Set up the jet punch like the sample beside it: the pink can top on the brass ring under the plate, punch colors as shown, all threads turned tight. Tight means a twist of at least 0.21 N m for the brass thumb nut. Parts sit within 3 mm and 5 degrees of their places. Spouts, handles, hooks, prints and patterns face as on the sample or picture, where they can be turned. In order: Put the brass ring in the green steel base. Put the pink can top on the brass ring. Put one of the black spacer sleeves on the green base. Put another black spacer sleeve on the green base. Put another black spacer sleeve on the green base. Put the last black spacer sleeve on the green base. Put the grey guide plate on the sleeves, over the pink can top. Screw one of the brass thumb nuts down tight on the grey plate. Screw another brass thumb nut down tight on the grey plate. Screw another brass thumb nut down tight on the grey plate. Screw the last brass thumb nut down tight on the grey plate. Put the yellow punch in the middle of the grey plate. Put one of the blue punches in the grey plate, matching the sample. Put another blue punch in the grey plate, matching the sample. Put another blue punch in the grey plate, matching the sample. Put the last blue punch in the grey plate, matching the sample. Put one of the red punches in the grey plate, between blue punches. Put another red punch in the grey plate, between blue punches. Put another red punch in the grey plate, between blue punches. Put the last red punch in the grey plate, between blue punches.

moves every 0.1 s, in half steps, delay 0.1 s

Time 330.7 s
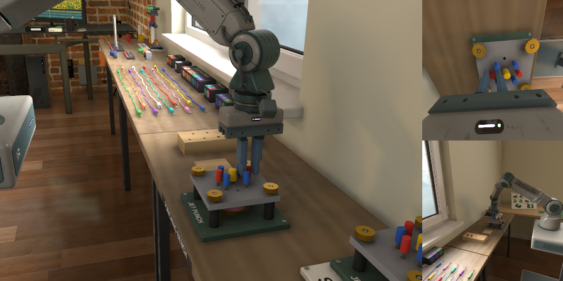C520 R518586435500600500404500471018e455481477

hold
R500496500
R500490500
R500482500e495496505
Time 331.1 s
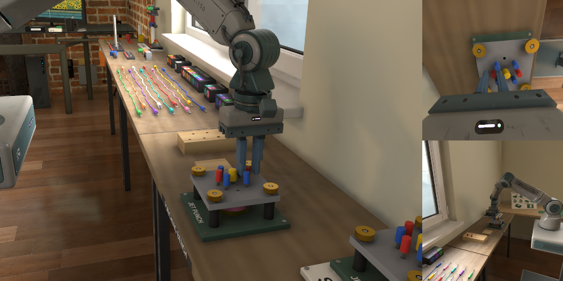C520 R518585436500600500404500471018e454480477

R500476500
R499474508500496500500
R497478522500488500500
R495486546500478500500
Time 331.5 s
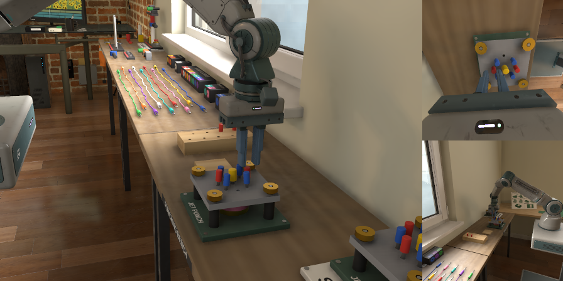C520 R518580437500600500405500468018e453479478

R492492574500466500500
R490498590500456500510
R486506599500452500500e471490542
R488510599500452500500
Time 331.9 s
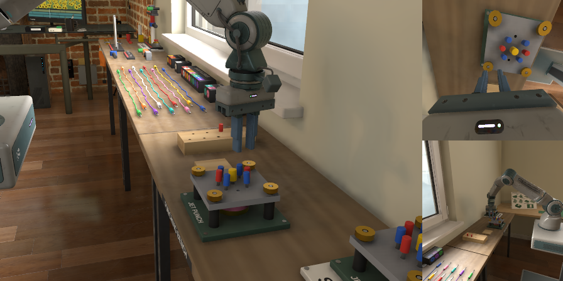C520 R515579455500600500419500441028e446474485

R488512601500450500500
R488510599500450500500
R488510599500450500500
R488510601500452500500
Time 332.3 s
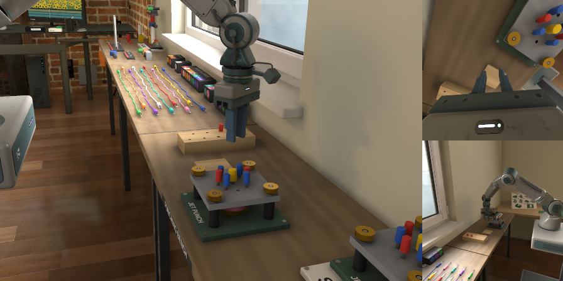C520 R513582477500600500447500415028e441474492

R488510599500452500500e480508535
R486510599500452500500e480510535
R488510601500452500500e483512532
R488510599500452500500e485514528
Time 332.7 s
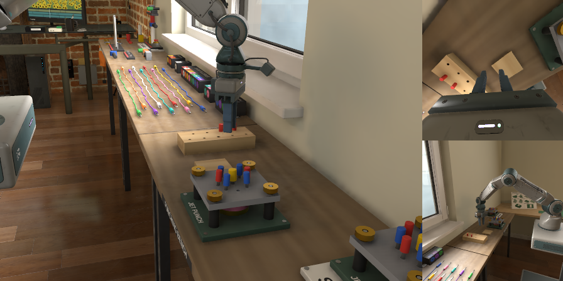C520 R510584496500600500475500403028e438475498

R488510599500450500500e487516528
R488510597502452500500e489520529
R489512595502454500500e492522527
R489514581500460500500
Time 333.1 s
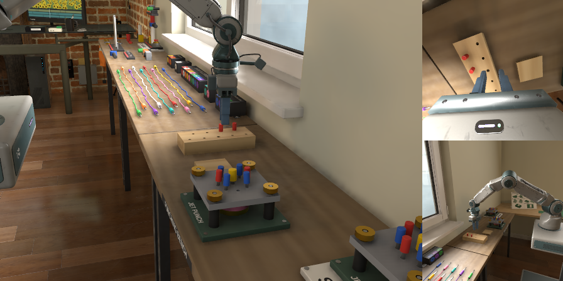C520 R508587519500600500516500401028e435480506

R492514562500470500500
R496512538500482500500
R500506514
hold
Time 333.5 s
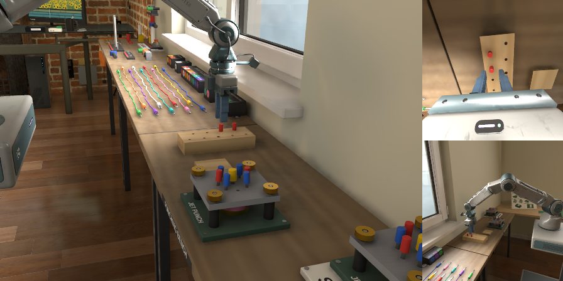C520 R507589528500600500531500405028e435483509

hold
hold
hold
R502522502
R501544504
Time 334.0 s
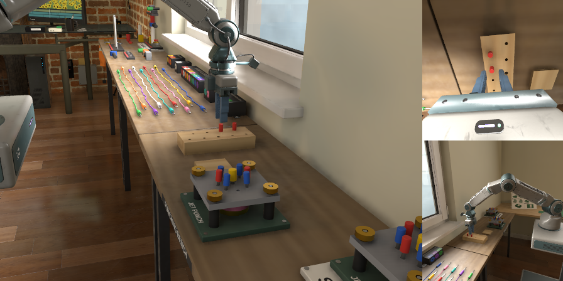C520 R507589528500600500530500405028e435484509

R502540502
R500518500
hold
R500500500
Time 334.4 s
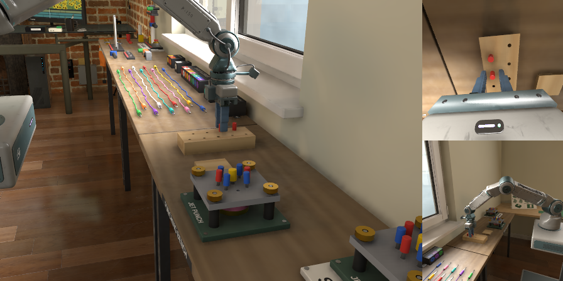C520 R507596529500600500530500405028e437487509

R500500500500500500491
hold
hold
hold
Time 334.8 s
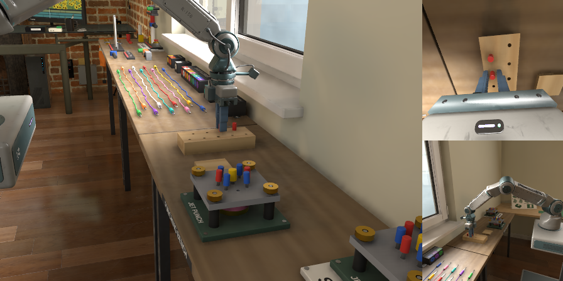C520 R507596529500600500530500405019e437487509

R500498500500500500481
hold
hold
hold
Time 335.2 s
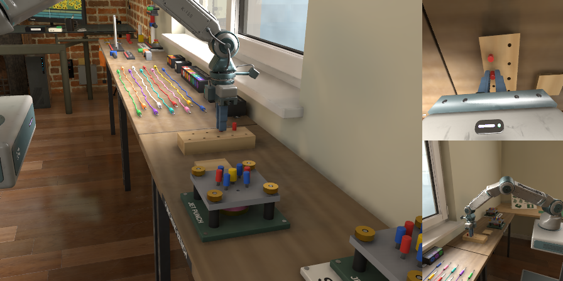C520 R507596529500600500530500405011e437487509

hold
R500496500
R500490500
R500482500
R500478500
R500476500
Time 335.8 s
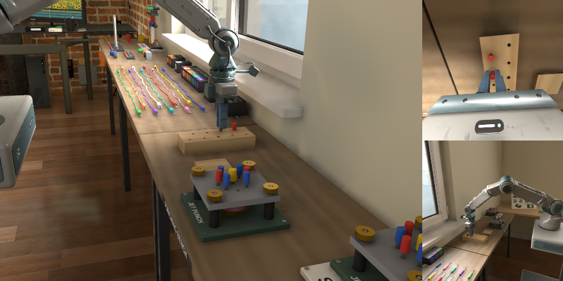C520 R507593529500600500530500405011e436485509

R500472500
R500468500
R500466498
R500468486
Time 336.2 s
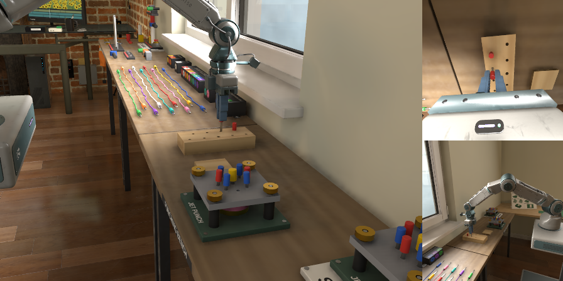C520 R507587529500600500530500405011e434482508

R501470470
R501476441
R501482417e501464468
R502488399e504464462
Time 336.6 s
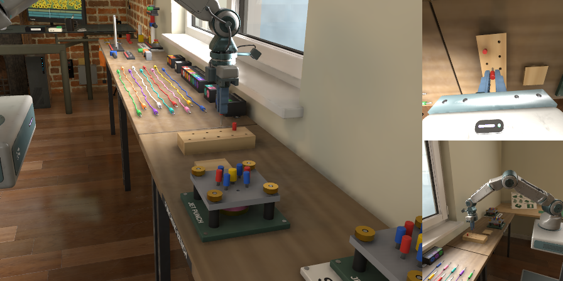C520 R507581520500600500530500405011e434475503

R503492391e509466457
R502494389e512468453
R501494391e512472453
R501492391e514476452
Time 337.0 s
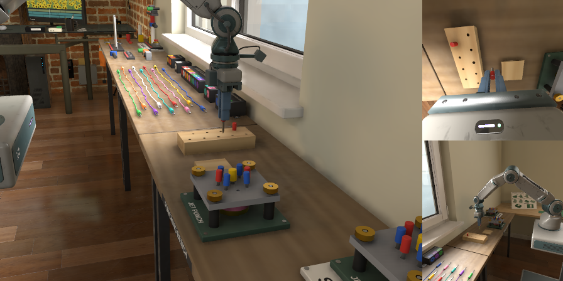C520 R508580500500600500530500405011e436469495

R501492391e514478450
R502494389e516482450
R504494389e516486450
R503492391500502500500
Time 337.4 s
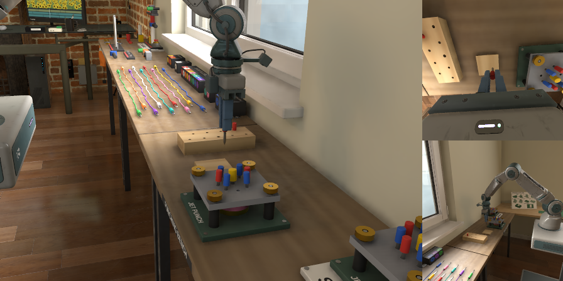C520 R508578473500600500530500405011e440464482

R501494391
R501496393
R502500399
R503506419
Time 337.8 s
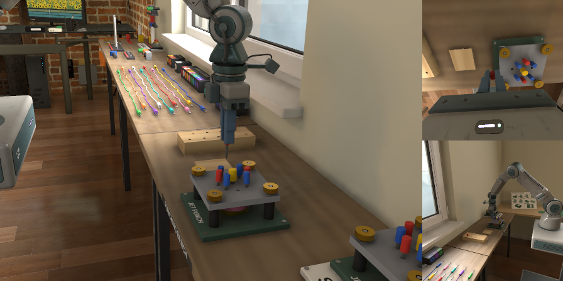C520 R508577450500600500530500404011e444462470

R501510443
R500508472
hold
hold
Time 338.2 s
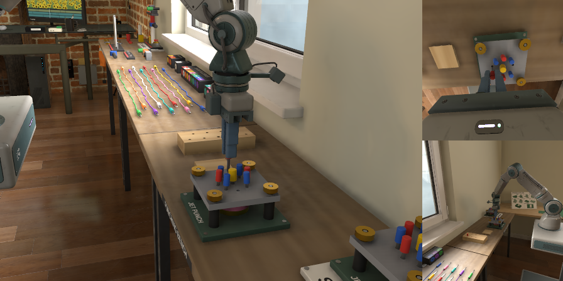C520 R508579440500600500530500404011e446463466

hold
R500502502
R500508502
R500514502
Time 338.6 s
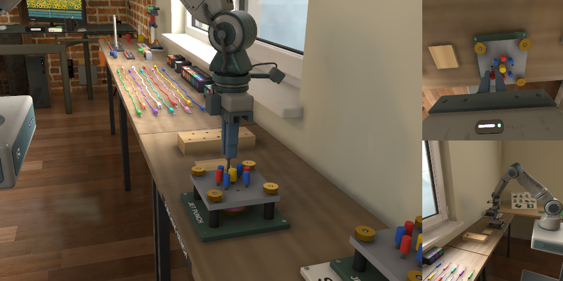C520 R508579441500600500530500404011e446463466

R500518502
R500520502e509512508
R502522502
R502520500
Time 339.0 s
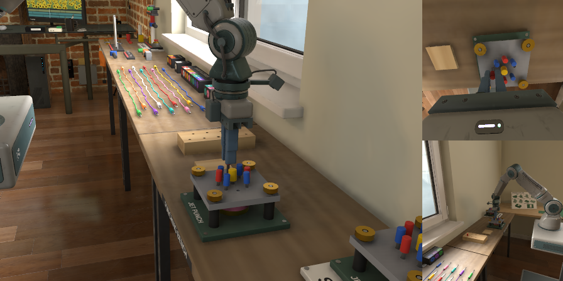C520 R508583441500600500529500404011e448466467

R500516500
R500508500
R500504500
hold
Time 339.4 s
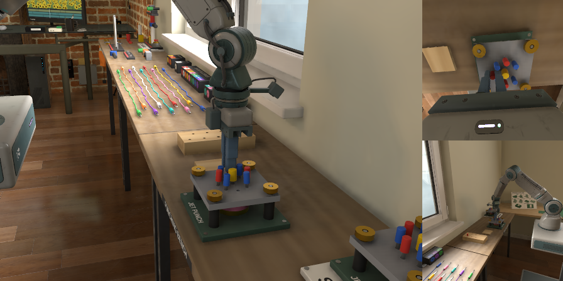C520 R508586441500600500529500404011e449467467

hold
R500498500500500500510
R500498500500500500507
R500500500
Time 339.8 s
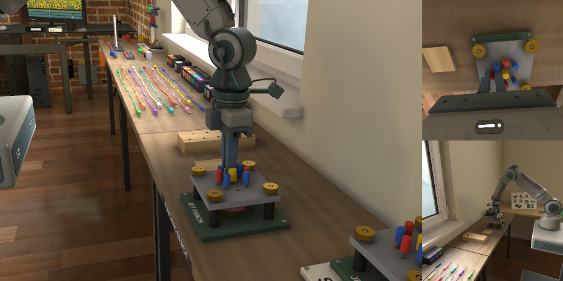C520 R508586441500600500529500404012e449467467

hold
R500500500
R500494500
R500486500
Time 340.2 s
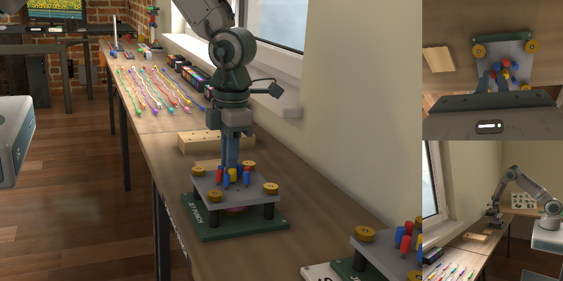C520 R509585441500600500529500404018e449467467

R500478500
R500474502
R501476518
R502482539
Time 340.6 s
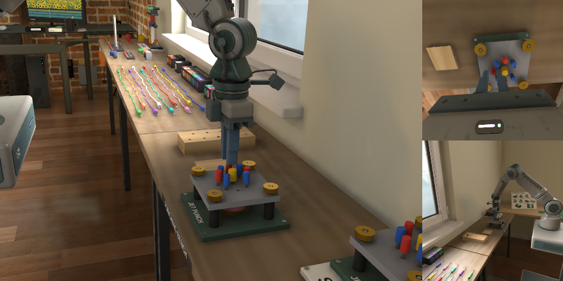C520 R509581442500600500529500404018e446464467

R505490568
R508498590500500500510
R509506607
R509510611e488520561
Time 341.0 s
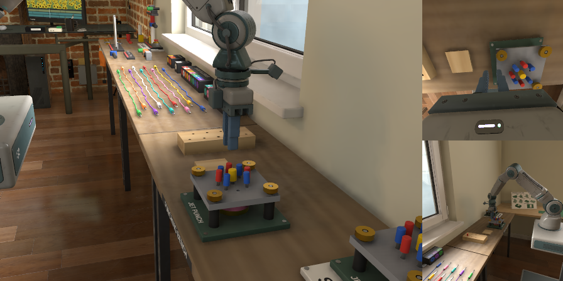C520 R510580457500600500530500404027e444464473

R509512611
R509512611500498500500
R509512611
R509512609
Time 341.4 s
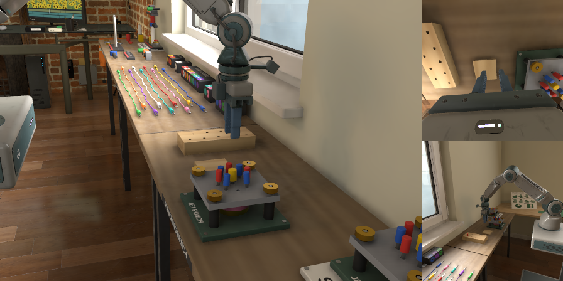C520 R512582481500600500530500405028e442469486

R509512609
R511510609
R511512611e494544552
R509512611
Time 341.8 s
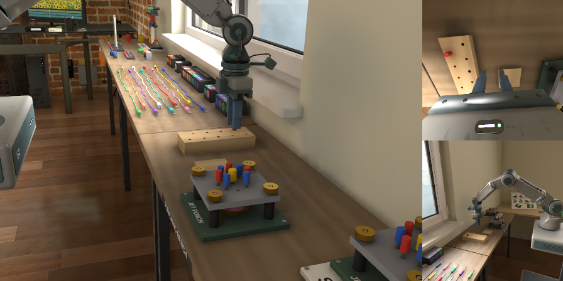C520 R514585507500600500530500405028e440479499

R507512608
R508512601
R508516578
R505516556
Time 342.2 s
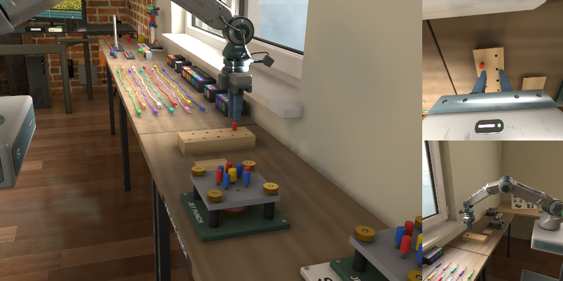C520 R516587527500600500530500405028e440487505

R504508527
R501502508
hold
R500500500500498500500
hold
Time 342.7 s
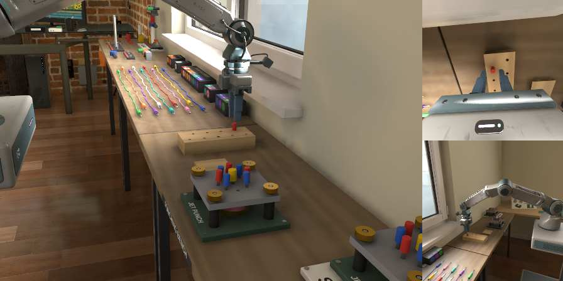C520 R516589532500600500530500405028e441492507

hold
R500522498
R500544498
R500540498
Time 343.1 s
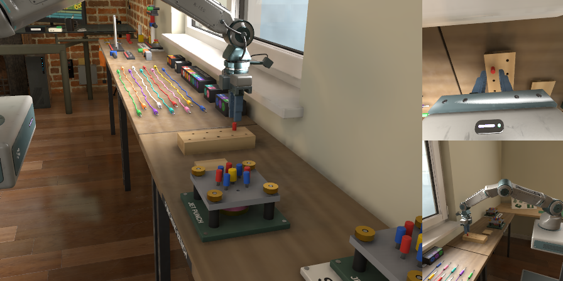C520 R516592532500600500531500405028e442494508

R500516500
R500502500
hold
R500500500500500500491
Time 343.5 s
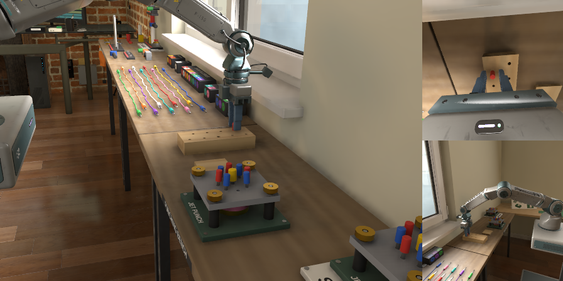C520 R516596532500600500531500405028e442496508

hold
hold
hold
R500500500500500500481
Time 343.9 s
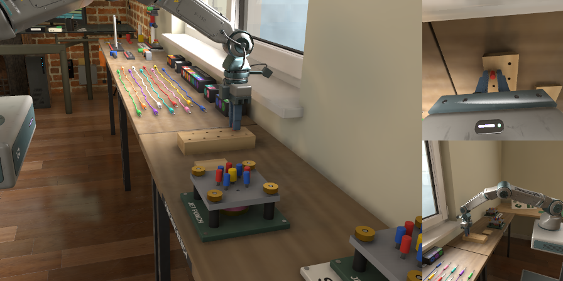C520 R516596532500600500531500405019e442495508

hold
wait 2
R500498498
R500492498
R500486500
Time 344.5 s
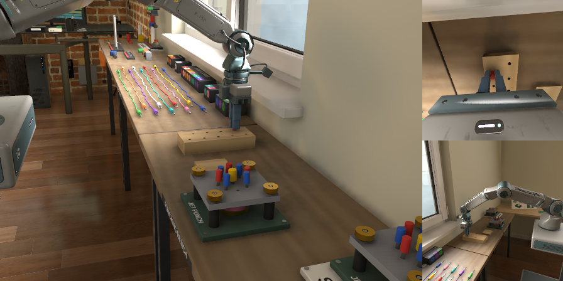C520 R516595532500600500531500405011e442495508

R500480500
R500476500
R500474498
R500470500
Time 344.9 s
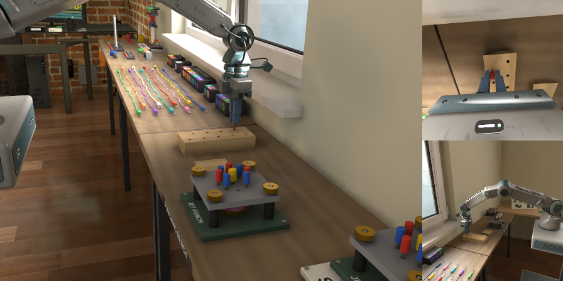C520 R516591532500600500531500405011e441492507

R500468500
R499466494e490482500
R499468484
R498470463
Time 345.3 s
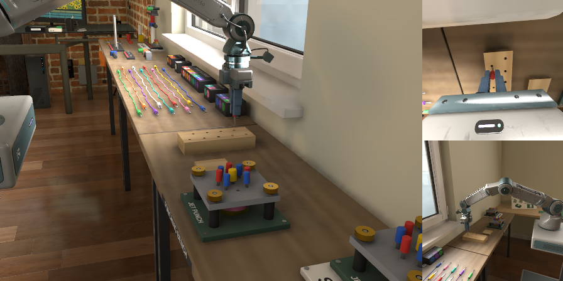C520 R516584530500600500531500405011e440488507

R498474435
R499474415
R497478402500502500500
R496482400
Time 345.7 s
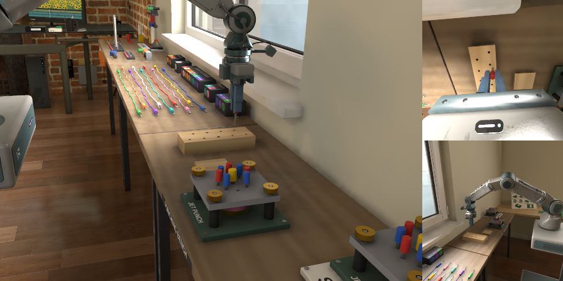C520 R516579517500600500531500405011e439481502

R496484398
R498484398e502466462
R498482398e502470462
R496482400e503472458
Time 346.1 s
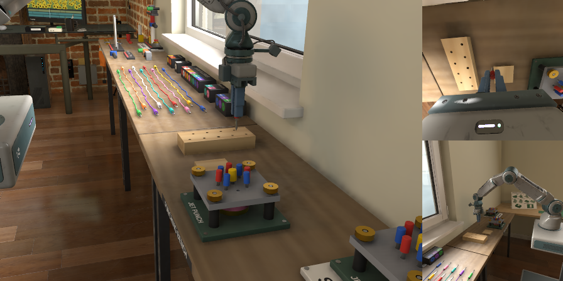C520 R515575492500600500530500405011e440470491

R496482398e505474456
R496484398
R496484400
R496482400
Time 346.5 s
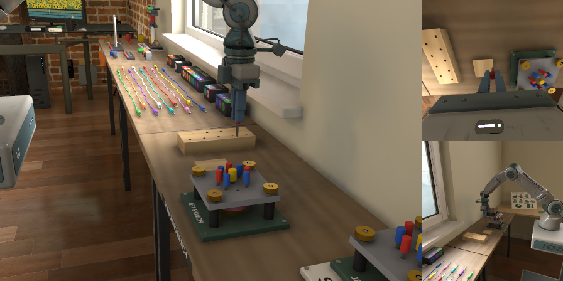C520 R514572473500600500530500405011e440466484

R498482398
R498484398500502500500
R496486400
R496490400e511494457
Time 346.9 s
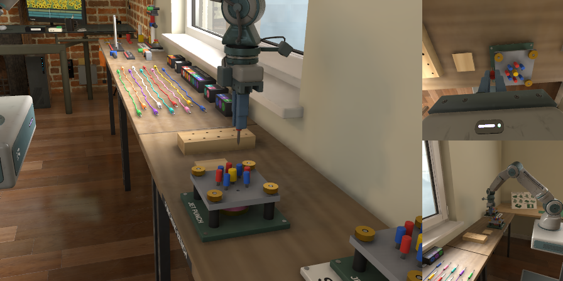C520 R514568452500600500530500405011e442462473

R496496400e515502460
R498514411
R498536427
R498548449
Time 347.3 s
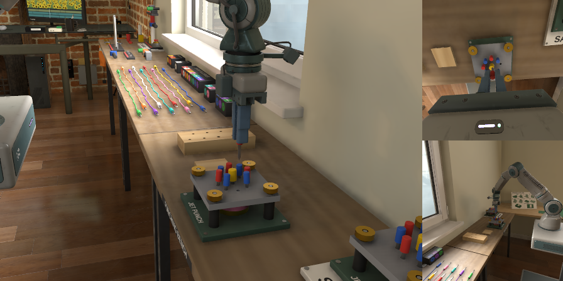C520 R513571430500600501530500404011e446463461

R500550472
R500538490
R500518498
R500504500
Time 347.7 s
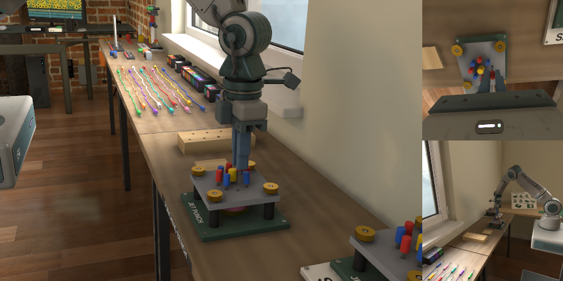C520 R513579426500600500530500404011e450467459

hold
R500500500
R500502500
R500504500
R500510502
R500516502
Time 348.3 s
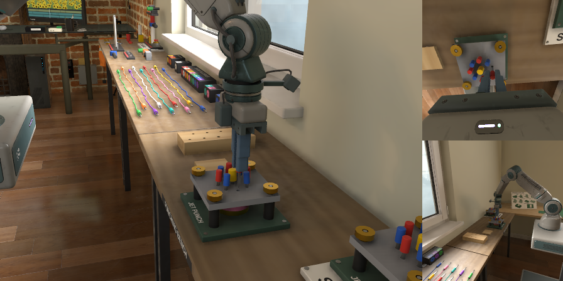C520 R513579426500600500530500404011e451467459

R500520500
R500522500
R500522500
R500518500
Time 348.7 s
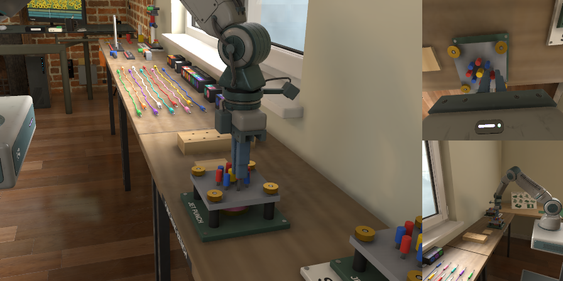C520 R513583426500600500530500404011e452469459

R500512500
hold
hold
hold
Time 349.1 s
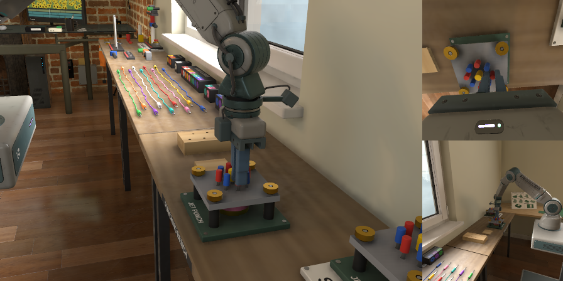C520 R513586426500600500530500404011e453470458

R500500500500500500510
R500500500500500500507
hold
hold
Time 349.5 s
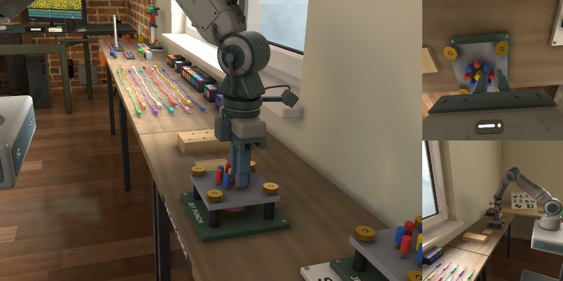C520 R513586426500600500530500404018e453470458

R500496500
R500490500
R500482500
R500476500
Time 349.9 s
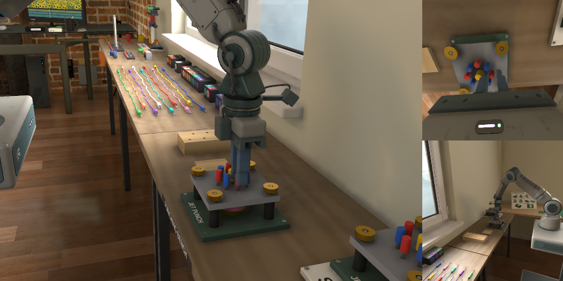C520 R513585426500600500530500404018e452469458

R502468502
R503462507
R507454517
R513444530
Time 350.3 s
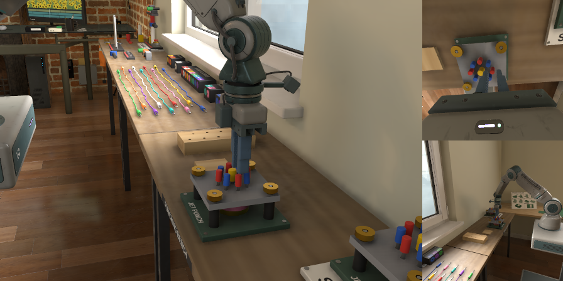C520 R513577427500600500530500404018e449465460

R514444537500500500540e481484527
R515450535500500500540
R510468526500500502540
R504486511500500502533
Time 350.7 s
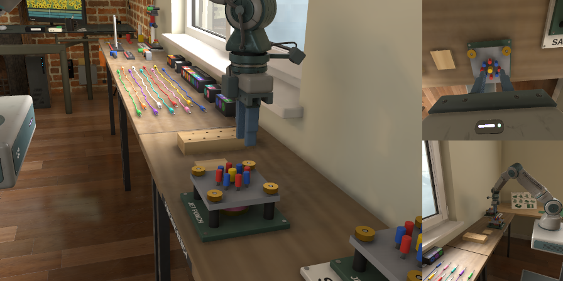C520 R516566435500600500530500404058e446463464

R502498502500500500500
hold
hold
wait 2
R499508496498490498460
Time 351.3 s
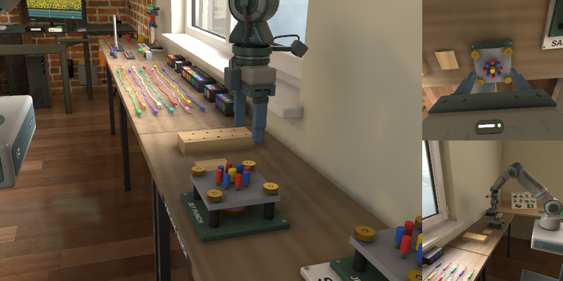C520 R517565435500600500529500404080e446463464

R497518491499480496460
R498526488499470496460
R498530486497462495476
R498534486495458495500
